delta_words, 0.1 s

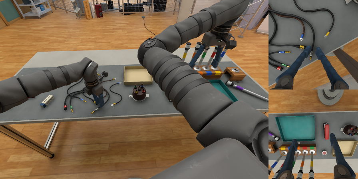R 346 353 503, 0 100 0, -98 0 -19, 124. L -204 564 428, 1 100 0, 75 0 -66, 20. Camera 605, 0 72 69, 100 0 0

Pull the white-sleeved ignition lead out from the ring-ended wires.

L down 2 tipaway 0
